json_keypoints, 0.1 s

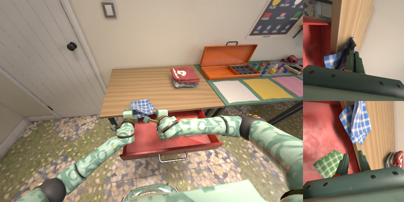R 478 -91 840, 72 9 -69, 70 -7 71, 26. L 555 61 832, 94 -8 -34, 34 0 94, 3. Base. Head -8 48. Camera 154 -11 1346, 66 -9 -74, -14 -99 0
{"right": {"points": [392.0, -101.9, 923.2, 461.8, -89.5, 823.7, 494.1, -92.8, 856.7]}, "left": {"points": [442.8, 71.1, 872.7, 559.1, 61.1, 843.0, 551.5, 61.1, 821.8]}, "base": [0.0, 0.0, 0.000], "head": [-0.139, 0.837]}

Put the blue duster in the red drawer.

{"right": {"points": [392.5, -98.7, 920.1, 463.9, -86.0, 821.8, 495.6, -88.9, 855.3]}, "left": {"points": [442.7, 71.2, 872.6, 559.1, 61.2, 842.8, 551.6, 61.2, 821.8]}, "base": [-0.1, 0.0, 0.000]}
